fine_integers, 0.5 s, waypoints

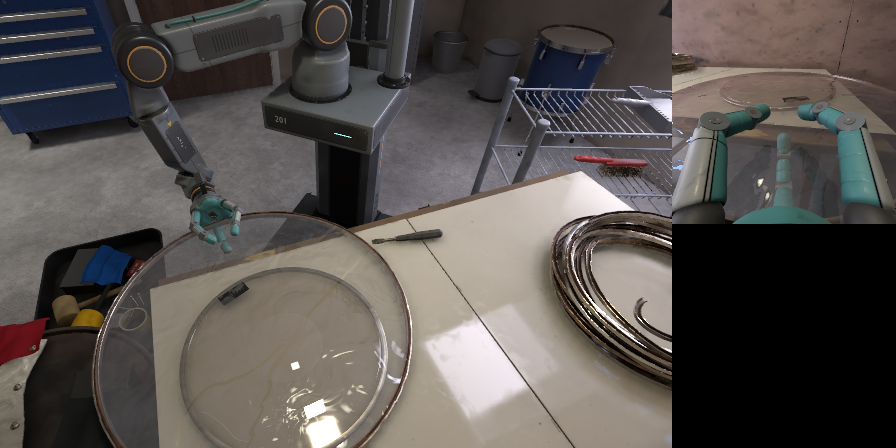R 507 -19 37, 60 80 2, 70 -51 -50, 37, tips 0 -26 146, 23 13 145, -23 13 145. Camera 932 424 655, -65 -28 -71, -40 91 1
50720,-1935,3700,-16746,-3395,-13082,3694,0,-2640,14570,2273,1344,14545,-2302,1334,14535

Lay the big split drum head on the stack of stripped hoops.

51433,-1050,11700,-15819,-3237,-13569,278,0,-2258,14668,2069,1248,14693,-2040,1177,14686
